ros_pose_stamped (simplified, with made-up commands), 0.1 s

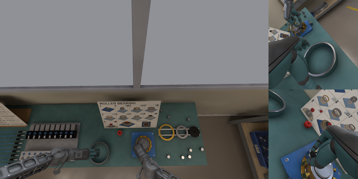R 125 -21 76, 0 1 -100, 84 54 0, 9, tips 15 29 124, 16 60 126, 7 45 63, -10 43 55. L 98 321 98, 0 0 -100, -2 100 0, 96, tips 15 30 113, 21 -123 113, 4 -123 114, -13 -124 111. Base. Head 0 69. Camera 216 0 1030, 36 0 -93, 0 -100 0
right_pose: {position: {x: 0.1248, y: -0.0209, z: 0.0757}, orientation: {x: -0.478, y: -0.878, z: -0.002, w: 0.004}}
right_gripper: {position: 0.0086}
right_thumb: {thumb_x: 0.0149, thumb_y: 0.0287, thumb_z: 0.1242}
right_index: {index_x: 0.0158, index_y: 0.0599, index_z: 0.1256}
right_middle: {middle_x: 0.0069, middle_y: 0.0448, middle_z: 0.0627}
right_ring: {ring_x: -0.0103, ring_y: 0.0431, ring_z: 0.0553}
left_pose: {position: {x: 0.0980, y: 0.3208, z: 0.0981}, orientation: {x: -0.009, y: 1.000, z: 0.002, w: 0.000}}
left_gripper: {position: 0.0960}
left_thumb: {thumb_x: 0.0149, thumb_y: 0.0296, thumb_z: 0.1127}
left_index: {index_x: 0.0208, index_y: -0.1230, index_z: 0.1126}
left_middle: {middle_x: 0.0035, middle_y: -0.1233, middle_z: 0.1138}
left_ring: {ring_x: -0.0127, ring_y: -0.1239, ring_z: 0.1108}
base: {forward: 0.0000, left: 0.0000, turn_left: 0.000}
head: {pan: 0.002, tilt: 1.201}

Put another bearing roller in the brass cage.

right_pose: {position: {x: 0.1251, y: -0.0213, z: 0.0749}, orientation: {x: -0.478, y: -0.878, z: -0.003, w: 0.004}}
right_gripper: {position: 0.0000}
right_thumb: {thumb_x: 0.0167, thumb_y: 0.0456, thumb_z: 0.1192}
right_index: {index_x: 0.0185, index_y: 0.0426, index_z: 0.1191}
right_middle: {middle_x: 0.0068, middle_y: 0.0448, middle_z: 0.0627}
right_ring: {ring_x: -0.0103, ring_y: 0.0427, ring_z: 0.0555}
left_pose: {position: {x: 0.0979, y: 0.3207, z: 0.0981}, orientation: {x: -0.009, y: 1.000, z: 0.002, w: 0.000}}
left_thumb: {thumb_x: 0.0149, thumb_y: 0.0297, thumb_z: 0.1126}
left_index: {index_x: 0.0207, index_y: -0.1232, index_z: 0.1124}
